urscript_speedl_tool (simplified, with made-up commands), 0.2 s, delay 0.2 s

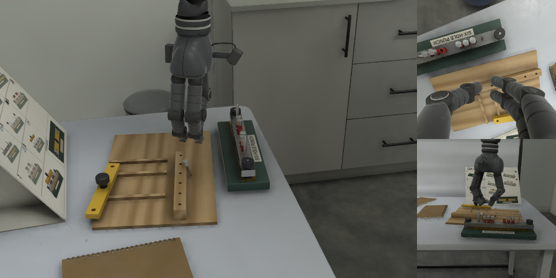R -41 456 875, -4 100 -6, -28 -6 -96, 15, tips 0 -20 177, 15 17 178, -15 18 178. Camera 553, -2 48 88, 100 3 0

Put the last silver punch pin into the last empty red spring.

speedl(in_tool([-0.015, 0.026, 0.016, 0.03, -0.07, 0.71]), a=5)
rq_move(231)
set_thumb([0.000, 0.000, 0.000])
set_index([0.000, 0.000, 0.000])
set_middle([0.000, 0.000, 0.000])
